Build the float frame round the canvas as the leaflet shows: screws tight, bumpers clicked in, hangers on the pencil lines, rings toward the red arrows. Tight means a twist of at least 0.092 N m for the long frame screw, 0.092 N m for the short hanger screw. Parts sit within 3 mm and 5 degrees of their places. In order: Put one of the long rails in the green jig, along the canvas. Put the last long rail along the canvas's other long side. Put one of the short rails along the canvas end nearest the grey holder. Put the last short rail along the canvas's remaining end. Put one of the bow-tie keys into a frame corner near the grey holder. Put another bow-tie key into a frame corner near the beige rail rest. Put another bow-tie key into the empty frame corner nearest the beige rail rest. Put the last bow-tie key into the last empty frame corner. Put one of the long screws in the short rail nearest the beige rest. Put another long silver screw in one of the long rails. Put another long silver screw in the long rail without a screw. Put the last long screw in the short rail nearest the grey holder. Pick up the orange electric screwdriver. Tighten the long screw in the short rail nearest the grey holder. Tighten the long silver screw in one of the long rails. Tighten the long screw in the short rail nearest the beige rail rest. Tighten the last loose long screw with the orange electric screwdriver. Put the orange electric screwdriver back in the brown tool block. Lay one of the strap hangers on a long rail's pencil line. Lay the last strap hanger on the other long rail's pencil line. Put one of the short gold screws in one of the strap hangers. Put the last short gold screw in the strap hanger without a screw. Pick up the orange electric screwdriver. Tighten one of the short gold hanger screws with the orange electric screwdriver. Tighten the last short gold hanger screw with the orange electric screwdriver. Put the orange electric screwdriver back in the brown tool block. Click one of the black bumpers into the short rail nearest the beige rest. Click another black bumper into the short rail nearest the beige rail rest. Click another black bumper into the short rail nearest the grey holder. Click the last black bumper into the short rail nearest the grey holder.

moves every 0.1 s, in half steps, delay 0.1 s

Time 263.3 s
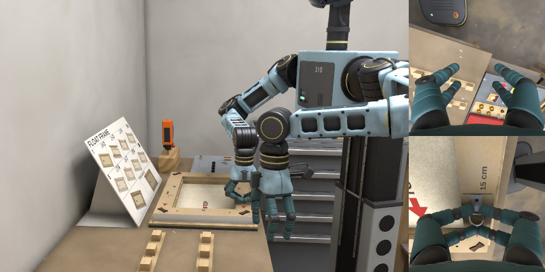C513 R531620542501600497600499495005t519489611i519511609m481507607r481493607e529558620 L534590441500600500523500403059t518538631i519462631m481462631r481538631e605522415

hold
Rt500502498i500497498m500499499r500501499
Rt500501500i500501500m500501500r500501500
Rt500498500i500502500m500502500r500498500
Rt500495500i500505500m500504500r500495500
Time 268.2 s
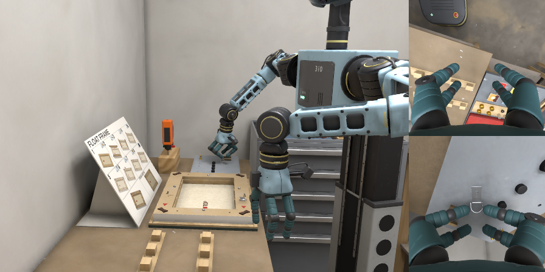C513 R521619672489598517414500448018t519483609i519517610m481517609r481483609e581511667 L533590441500600500523500403059t518538631i519462631m481462631r481538631e604522415

hold
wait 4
R504510500498500498500
R504520498496498496500
R504528498
R502526500498498498500
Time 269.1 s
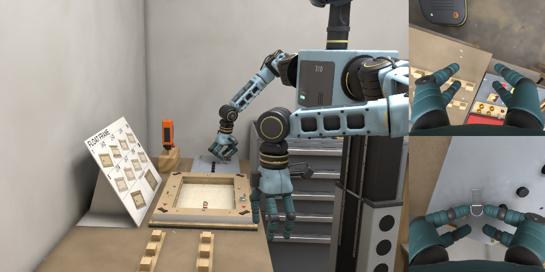C513 R521622672491598515415500448018t519483609i519517610m481517609r481483609e579512667 L533590441500600500523500403059t518538631i519462631m481462631r481538631e604522415

R502520500
R502514500
hold
hold
hold
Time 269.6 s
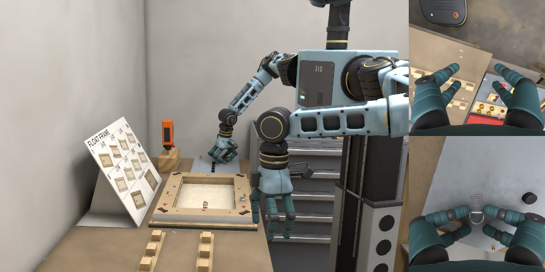C513 R521625672491599515415500447018t519483609i519517609m481517609r481483609e577513667 L534590441500600500523500403059t518538631i519462631m481462631r481538631e604522415

Rt500505500i500495500m500495500r500505500
hold
Rt500505500i500495500r500505500
R502500500t500505500i500495500m500495500r500505500
Rt500505500i500495500m500495500r500505500
R502502500t500505500i500495500r500505500
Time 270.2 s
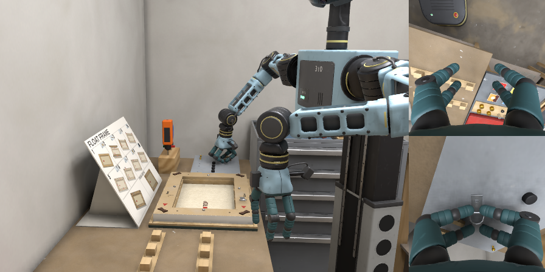C513 R521625672491599515415500447006t519489610i519511610m481510609r481490609e577513667 L533590441500600500523500403059t518538631i519462631m481462631r481538631e604522415

Rt500500499i500499499m500495500r500505500
Rt500502498i500498498m500499500r500500499
R502502500t500504497i500495496m500498498r500502498
Rm500498497r500502497
Ri500494497
hold
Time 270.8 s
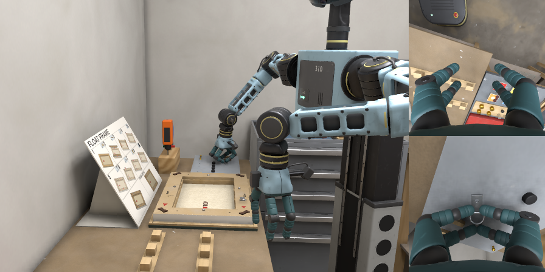C513 R521625672491599515415500447006t519489610i519511610m481506607r481493608e577513667 L533590441500600500523500403059t518538631i519462631m481462631r481538631e604522415

R502502500
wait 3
R502478500
R500456494500498500500
R489438471500484498500
R477436439498466494500
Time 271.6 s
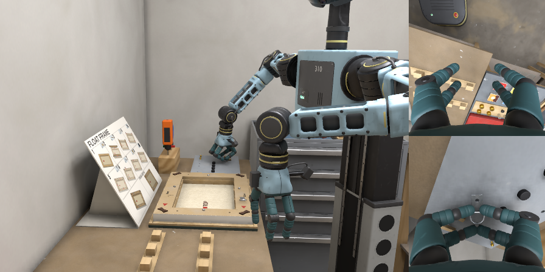C513 R521619670491599514416501446005t519490610i519511610m481506607r481493607e580511667 L533590441500600500523500403059t518538631i519462631m481462631r481538631e604522415

R463454404498446492500
R452476380498432490500
R445494365498424490500
R443500361496422490500
R445500359496422490500
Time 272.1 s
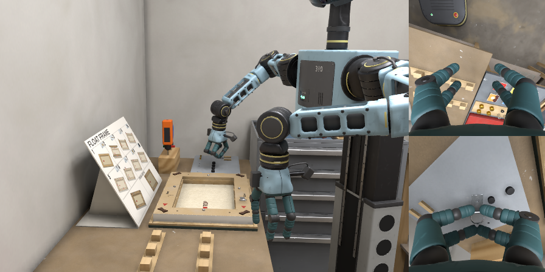C513 R512614649492599510446504416005t519490610i519512610m481506607r481493607e574513667 L533590441500600500523500403059t518538631i519462631m481462631r481538631e604522415

R447500360494422492500
R447500360494422494500
R447500360494422496500
R445500361494420496500
R445500361494420498500e399530445
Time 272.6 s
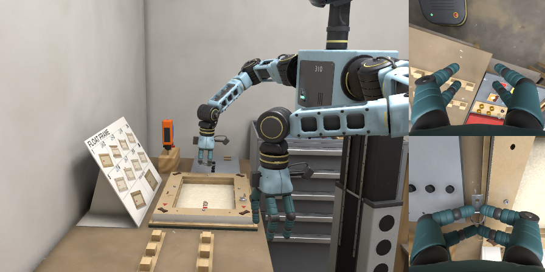C513 R499614618495600502502502400005t519490610i519512610m481506607r481493607e554521663 L533590441500600500523500403059t518538631i519462631m481462631r481538631e604522415

R445500361492422500500
R445498363492422502500
R447498362492422502500
R445498363492422502500
R445500361492422504500
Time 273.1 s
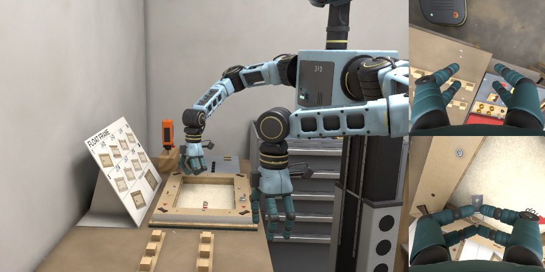C513 R487614588497600495558497419005t519490610i519512610m481506607r481493607e533527649 L533590441500600500523500403059t518538631i519462631m481462631r481538631e605521415

R445500361492422506500
R445500361490422506500
R445500363490424508500e446516382
R447502366490426508500
R452506376490432510500
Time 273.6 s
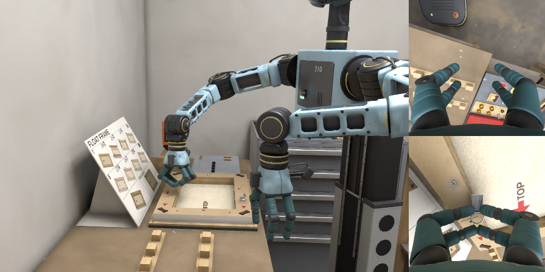C513 R475615557500599487594496465005t519490610i519512610m481506607r481493607e518533625 L533590441500600500523500403059t518538631i519462631m481462631r481538631e605521415

R466512410492450508500i500493495
R479518449494470506500
R491514484
R498508500
hold
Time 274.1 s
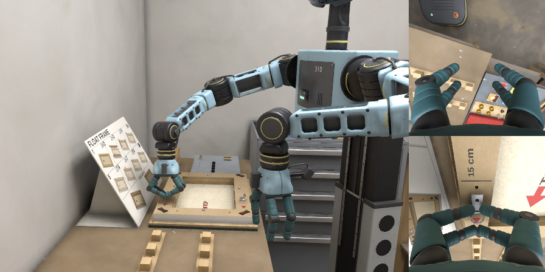C513 R468617542500599484600499494005t519490610i519511610m481506607r481493607e514536607 L534590441500600500523500403059t518538631i519462631m481462631r481538631e605522415

hold
R502500502
hold
hold
hold
R500498506
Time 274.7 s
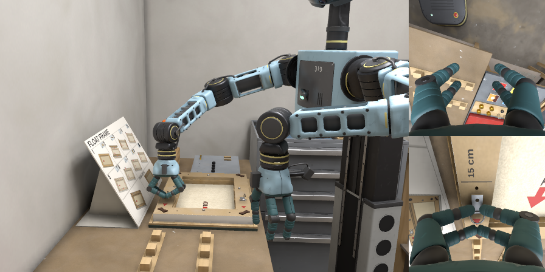C513 R468618542500599483600499494005t519490610i519511610m481506607r481493607e514536607 L534590441500600500523500403059t518538631i519462631m481462631r481538631e605522415

hold
hold
R502500502
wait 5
R502500506
R503502512498500502500t500503499i500493494
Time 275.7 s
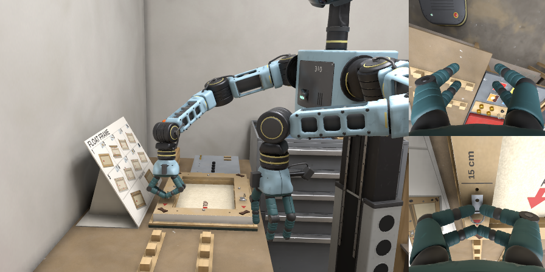C513 R468618542500599483600499494005t519490610i519511610m481506607r481493607e514536608 L534590441500600500523500403059t518538631i519462631m481462631r481538631e605522415

R503504518
R503506520
R503506516
hold
Rt500504496i500495497
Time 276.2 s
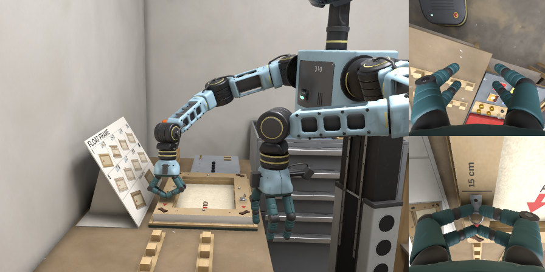C513 R469619545499598482600500494005t519489611i519510608m481506607r481493607e514537610 L534590441500600500523500403059t518538631i519462631m481462631r481538631e605522415

hold
R502500502
hold
hold
hold
